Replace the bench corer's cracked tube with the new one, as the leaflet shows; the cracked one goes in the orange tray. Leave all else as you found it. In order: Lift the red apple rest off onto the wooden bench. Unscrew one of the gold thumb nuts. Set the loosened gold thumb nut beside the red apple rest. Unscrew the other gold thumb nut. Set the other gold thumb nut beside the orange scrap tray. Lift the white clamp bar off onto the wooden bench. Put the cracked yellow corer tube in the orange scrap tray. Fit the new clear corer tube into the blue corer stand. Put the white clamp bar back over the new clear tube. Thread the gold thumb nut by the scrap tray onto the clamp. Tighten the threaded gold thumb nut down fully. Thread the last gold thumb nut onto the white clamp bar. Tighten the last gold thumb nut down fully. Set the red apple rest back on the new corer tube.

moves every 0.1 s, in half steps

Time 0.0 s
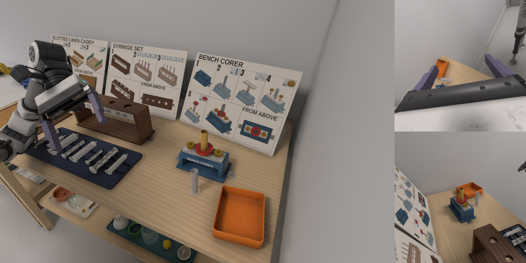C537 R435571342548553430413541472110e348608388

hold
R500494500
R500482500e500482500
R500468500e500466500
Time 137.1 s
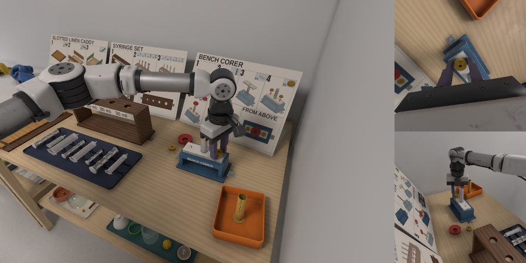C537 R515615374500600500435500424034e425551366

R500500500500388500500
R500500500500386500500
R500500500498386499500
R500500500498388499500
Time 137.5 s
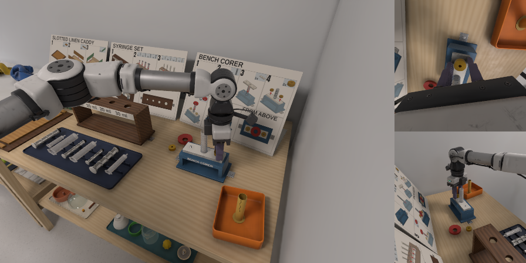C537 R515615374500600500513500401034e425550365

R500500500498388499500
R500500500500388500500
R499500502499386502500
R500500500498386499500
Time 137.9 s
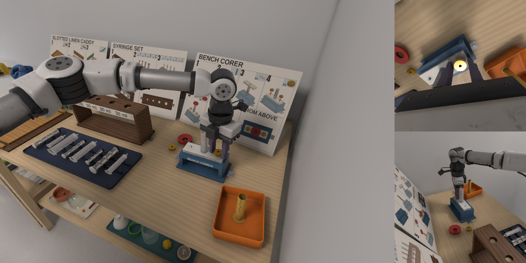C537 R515615374500600500582500443034e426548365

R500500500498388499500
R500500500500388500500
R500500500500388500500
R500500500500388500500
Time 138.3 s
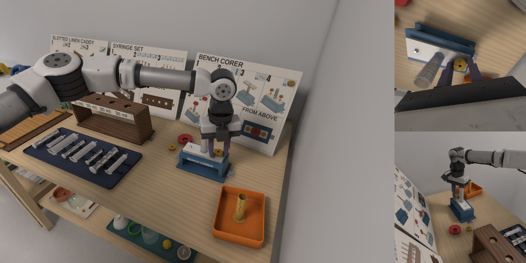C537 R515615374500600500597500523034e426545364

R500500500500386500500
R501500498498386499500
R500500500498394499487e505480494
R500498500500432500500
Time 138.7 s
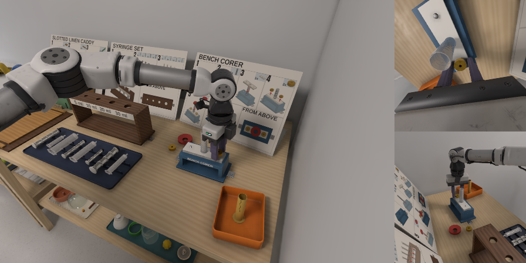C537 R515615374500600500550500587034e426542363

R500498500500472500500
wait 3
R500500500500500500493
R500500500500500500504
hold
hold
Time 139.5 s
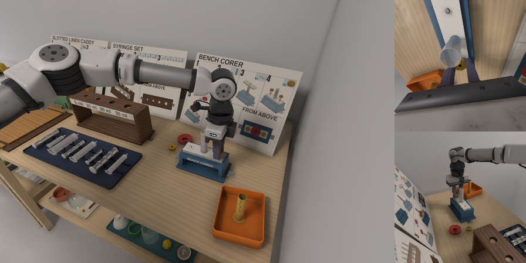C537 R515615374500600500538500592026e426541363

R500500500500546500500
R500500500500594500500
R500500500502612501500
R500500500502612501500
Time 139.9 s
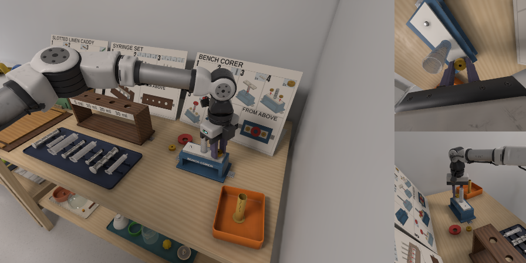C537 R515615374500600500581500559026e426543364

R500500500500612500500
R500500500500612500500
R500500500500614500500
R502500501502614501500
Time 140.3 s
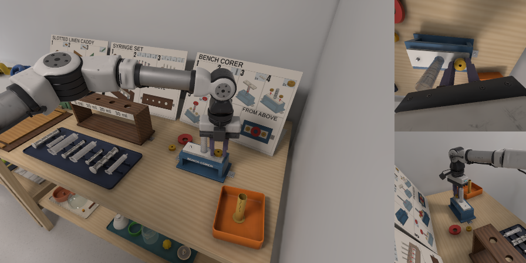C537 R515615374500600500600500491026e426546365

R502500501502612501500
R502500501500612500500
R502502501500614500500
R502502501501614498500
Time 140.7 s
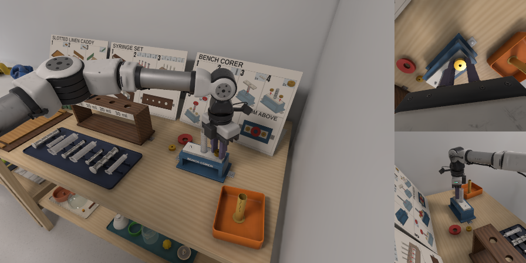C537 R515615374500600500551500414026e426548365

R502502501501612498500
R502502501500612500500
R502502501500612500500
R503502500501614498500
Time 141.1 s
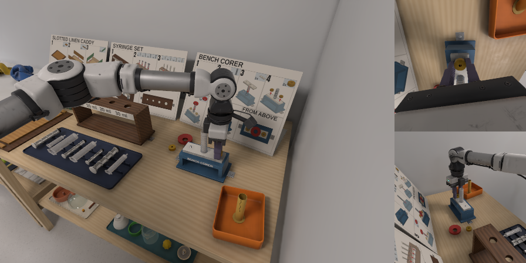C537 R515615374500600500470500405026e425550366

R503502500501614498500
R501502498503612500500
R500502500503612500500
R500502500502614501500
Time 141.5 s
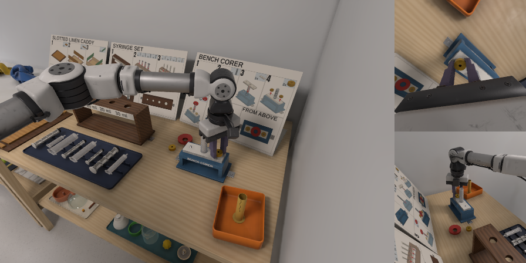C537 R515615374500600500409500458026e425552366

R501502498500614500500
R501502498500612500500
R501502498500612500500
R500502500502614501500
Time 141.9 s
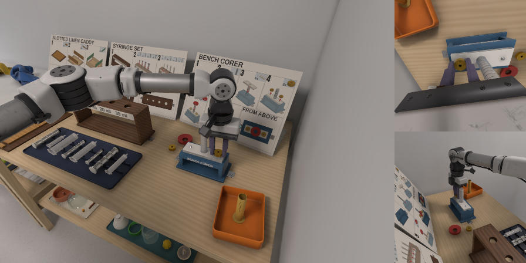C537 R515615374500600500408500539026e425553366

R500502500502614501500
R500502500500606500510
R500500500500568500508
R500500500500520500500
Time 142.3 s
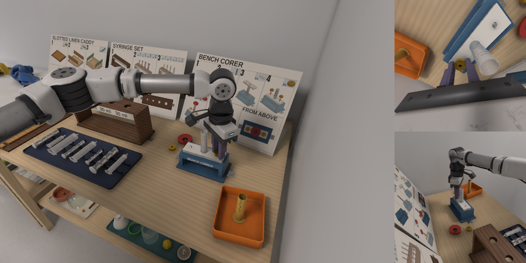C537 R515615374500600500456500590026e425554366

R500500500500460500500
R500500500500412500500
R500500500500392500500
R500500500500388500500
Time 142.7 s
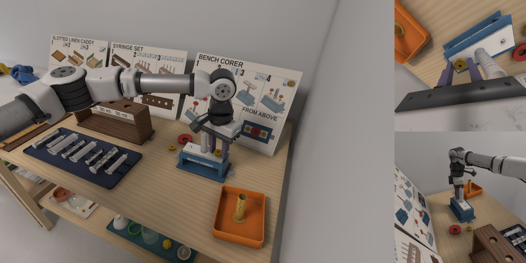C537 R515615374500600500418500557034e425554366

R500500500500388500500
R500500500498388499500
R500500500498386499500
R500500500498386499500
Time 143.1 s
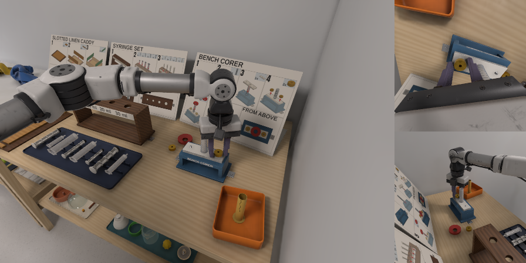C537 R515615374500600500403500477034e425552366

R500500500500388500500
R500500500500388500500
R500500500498386499500
R500500500498386499500
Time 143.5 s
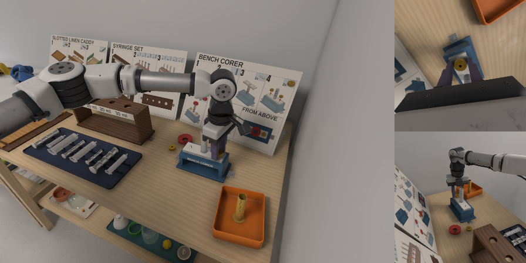C537 R515615374500600500452500412034e425551366

R500500500498388499500
R500500500500388500500
R500500500500388500500
R500500500498388499500
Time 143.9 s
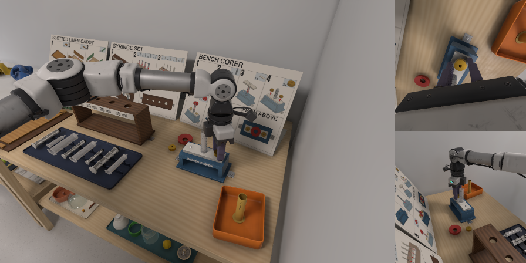C537 R515615374500600500523500403034e425549365

R500500500498386499500
R500500500500386500500
R500498500500388500500
R500500500498388499500
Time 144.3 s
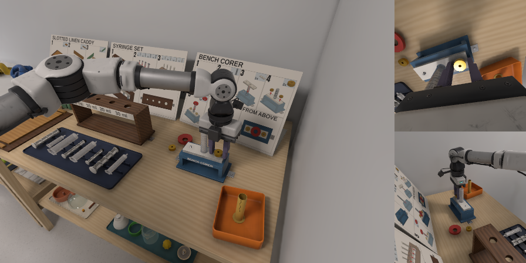C537 R515615374500600500592500461034e426547365

R500500500498388499500
R500500500499388502500
R500500500499386502500
R500500500500386500500
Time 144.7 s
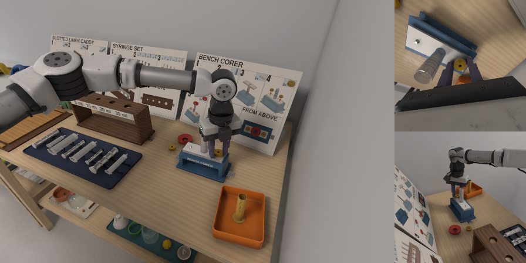C537 R515615374500600500590500543034e426545364

R500500500498388499500
R500500500498396499488
R500498500500432500500
R500500500500472500500
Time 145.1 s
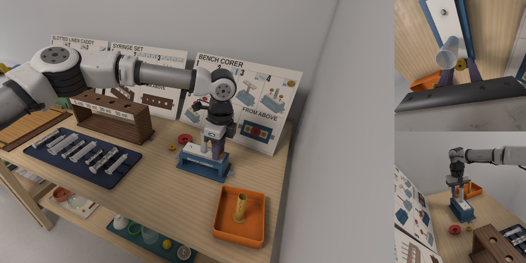C537 R515615374500600500542500591027e426542363

R500500500500492500500
R500500500500498500493
hold
hold
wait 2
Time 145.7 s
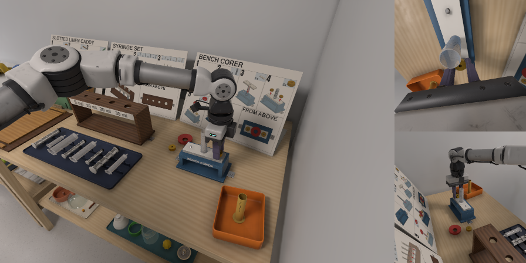C537 R515615374500600500538500592026e426542363

R500500500500548500490
R500500500502594501500
R500500500502612501500
R500500500500612500500
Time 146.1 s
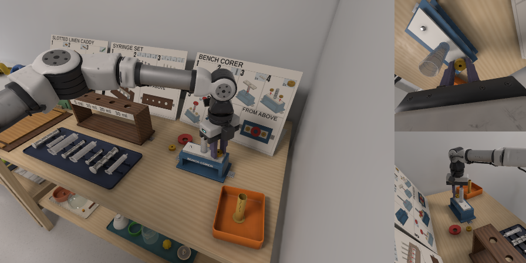C537 R515615374500600500586500550026e426544364

R500500500500612500500
R500500500500612500500
R500500500501612498500
R500500500501614498500
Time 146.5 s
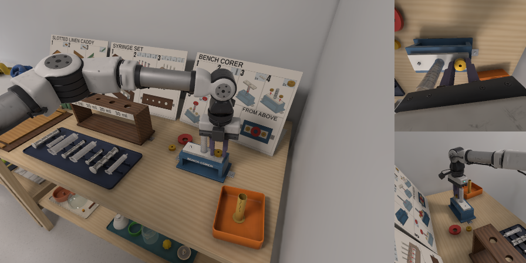C537 R515615374500600500595500470026e426547365

R500500500500614500500
R500500500500612500500
R500500500503612500500
R500500500503614500500
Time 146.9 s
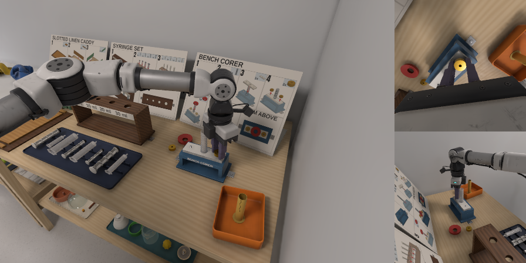C537 R515615374500600500542500409026e425549365

R500500500502614501500
R500500500502612501500
R500500500502612501500
R500500500502612501500
